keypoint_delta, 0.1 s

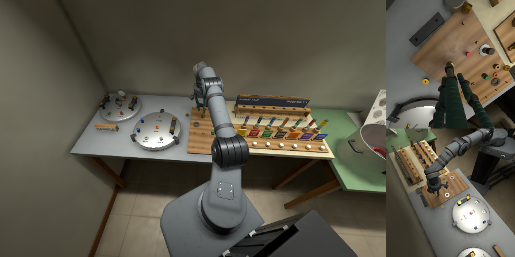R 67 739 771, 8 100 0, 99 -8 -7, 36. Base. Head -28 51. Camera 832, 0 78 63, 100 0 0

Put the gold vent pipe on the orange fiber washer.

R500509499500500500500500500 B500500500
